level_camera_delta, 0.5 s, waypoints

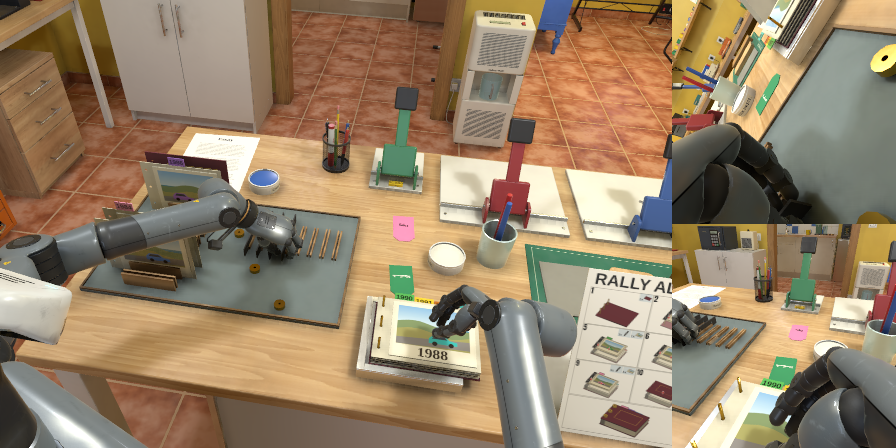R 205 734 577, -57 82 9, 17 1 99, 13, tips 17 32 123, 25 62 125, 6 62 124, -13 40 66. L -103 840 867, 13 94 33, -98 8 17, 12, tips 17 -32 124, 25 -61 125, 6 -61 125, -13 -40 67. Base. Camera 870, 2 65 76, 100 -3 0

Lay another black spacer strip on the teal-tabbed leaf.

R500500500500500500501t500500500i500501499m500500500r500500500 L500500500500500500488t500491500i499509500m500508500r500500499 B500500500
